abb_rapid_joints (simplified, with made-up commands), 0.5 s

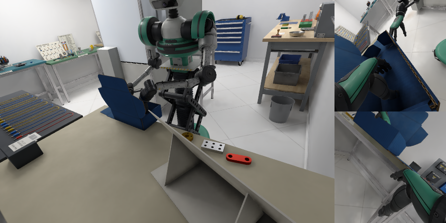R joints -25 14 8 103 85 -29 -78, 389 -235 713, 44 22 -87, 79 37 49, 96, tips 15 -12 123, 21 104 125, 4 106 125, -13 107 122, -28 104 102. L joints 41 17 -39 79 63 -76 -62, 506 22 818, 10 0 -100, 3 100 1, 68, tips 15 -6 125, 21 -88 125, 4 -88 125, -13 -89 122, -28 -91 109. Torso joints 282. Base. Camera 1091 648 1333, -69 -52 -51, -54 83 -11
T_ROB_R: MoveAbsJ [-25.1,14.3,8.0,103.4,85.2,-29.4,-77.9], v10, fine, tool0;
T_ROB_R: g_MoveTo 96.0;
T_ROB_R: Set_thumb [14.7,-11.9,122.7];
T_ROB_R: Set_index [21.2,104.3,124.7];
T_ROB_R: Set_middle [4.3,106.0,125.3];
T_ROB_R: Set_ring [-12.5,107.3,121.8];
T_ROB_R: Set_little [-27.7,104.4,102.0];
T_ROB_L: MoveAbsJ [40.9,16.9,-38.6,79.2,62.8,-76.0,-62.0], v10, fine, tool0;
T_ROB_L: g_MoveTo 67.6;
T_ROB_L: Set_thumb [14.9,-5.5,124.5];
T_ROB_L: Set_index [21.1,-87.8,125.1];
T_ROB_L: Set_middle [3.9,-88.5,125.4];
T_ROB_L: Set_ring [-13.0,-88.7,122.1];
T_ROB_L: Set_little [-27.7,-90.6,108.8];
Set_torso [282.0];
Set_base [0.0,0.0,0.0];

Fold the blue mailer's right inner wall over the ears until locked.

T_ROB_R: MoveAbsJ [-25.4,20.2,9.4,110.2,82.1,-35.4,-64.3], v100, fine, tool0;
T_ROB_R: Set_thumb [14.8,-12.0,122.6];
T_ROB_R: Set_index [21.2,106.0,124.5];
T_ROB_R: Set_middle [4.3,105.9,125.1];
T_ROB_L: MoveAbsJ [40.6,16.6,-38.9,78.3,62.4,-75.5,-62.6], v20, fine, tool0;
T_ROB_L: g_MoveTo 67.9;
T_ROB_L: Set_thumb [15.0,-6.5,124.3];
T_ROB_L: Set_index [21.1,-88.5,125.3];
T_ROB_L: Set_middle [3.8,-88.7,125.3];
T_ROB_L: Set_ring [-12.9,-89.4,122.1];
T_ROB_L: Set_little [-27.5,-91.3,108.7];
